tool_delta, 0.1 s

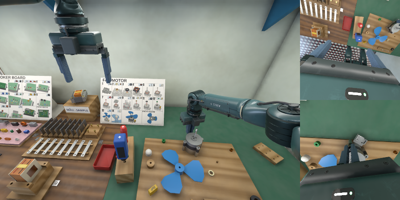R 210 502 476, 1 100 0, 98 -1 20, 8. L -183 147 350, 0 100 0, 100 0 -5, 110. Base. Camera 587, 0 54 84, 100 0 0

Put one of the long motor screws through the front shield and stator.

R501500500500500500511
